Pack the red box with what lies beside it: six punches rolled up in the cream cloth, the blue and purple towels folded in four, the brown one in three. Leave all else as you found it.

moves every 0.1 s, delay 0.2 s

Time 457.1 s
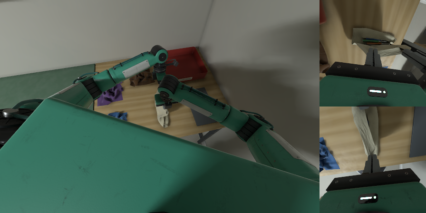C562 R508659333498600508598500521002e591619288 L504659363507595470517469406002e420616333 E518562

R518511501498500499500 L518510501
R518512501 L518511501
R517513501499500500500 L517513501
R517515501499500500500 L516513501
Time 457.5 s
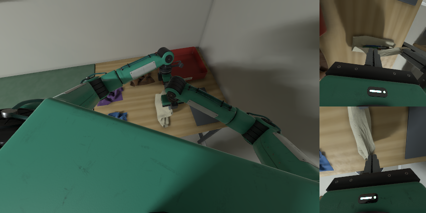C562 R516663334498600506598500521002e597620285 L511663364507595470517469406002e427617333 E518562

R516515500 L514514501
R514516500499500499500 L513515501
R513517500499500499500 L512516500
R511517500498500500500 L511516500
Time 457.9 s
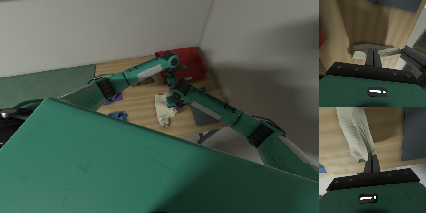C562 R522668335499600505598500521002e601620282 L518668365507595470516469406002e434618333 E518562

R510517500 L510516500
R509517500499500500500 L509517500
R508517499 L507517500
R506516499499499499500 L505516499
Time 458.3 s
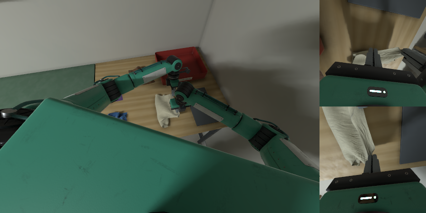C562 R527677335499600502598501521002e603622279 L523676365507595470517469406002e440619333 E518562

R504516499e499501501 L503515499
R502515499499500500500 L502514499
R501514498 L501513499
R500513498499500500500 L500512499
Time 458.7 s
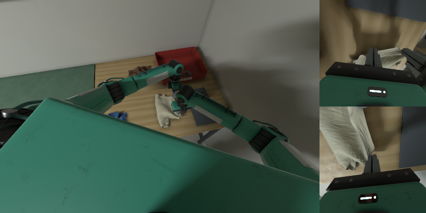C562 R530684335500600501598500521002e603623278 L526684366507595470517469406002e444621331 E518562

R499512498 L499511499
R498509498 L499509499
R499505498
R500501499 L499501499
